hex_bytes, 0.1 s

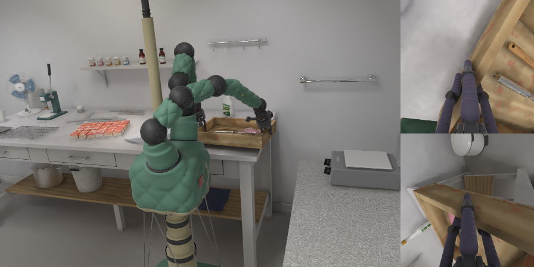R 332 700 1881, 24 83 50, 14 48 -87, 28. L -44 706 2038, 16 93 33, 80 -32 51, 28. Camera 1677, -3 34 94, 100 8 0

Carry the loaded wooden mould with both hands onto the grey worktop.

8618C27447CF85E89CD0D7A98BF7D37DF7C88AEFFF
